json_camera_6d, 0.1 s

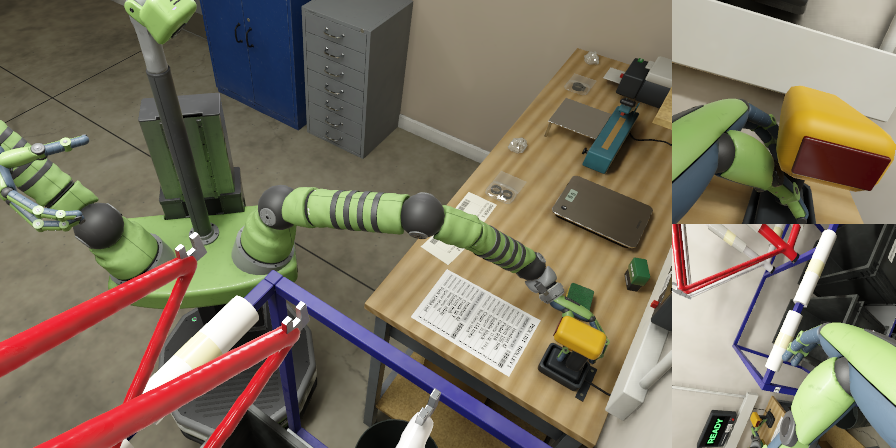R -420 -76 850, 97 0 23, 8 93 -35, 118, tips 15 -28 141, 23 110 144, 6 110 144. L 604 332 1310, -1 100 -6, -95 1 33, 58, tips 15 -3 146, 23 -75 144, 6 -76 144. Camera 1270, 1 -66 -75
{"right": {"position": [-0.420, -0.076, 0.850], "rotation": [0.220, -0.355, -0.909, 0.080, 0.935, -0.346], "gripper": 0.118, "thumb": [0.015, -0.028, 0.141], "index": [0.023, 0.110, 0.144], "middle": [0.006, 0.110, 0.144]}, "left": {"position": [0.604, 0.332, 1.310], "rotation": [-0.326, -0.065, -0.943, -0.945, 0.007, 0.327], "gripper": 0.058, "thumb": [0.015, -0.003, 0.146], "index": [0.023, -0.075, 0.144], "middle": [0.006, -0.076, 0.144]}}

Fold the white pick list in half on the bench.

{"right": {"position": [-0.420, -0.076, 0.850], "rotation": [0.219, -0.356, -0.909, 0.080, 0.935, -0.347], "gripper": 0.118, "thumb": [0.015, -0.028, 0.141], "index": [0.023, 0.110, 0.144], "middle": [0.006, 0.110, 0.144]}, "left": {"position": [0.614, 0.291, 1.309], "rotation": [-0.327, -0.065, -0.943, -0.945, 0.006, 0.327], "gripper": 0.088, "thumb": [0.015, 0.013, 0.143], "index": [0.023, -0.092, 0.144], "middle": [0.006, -0.092, 0.144]}}
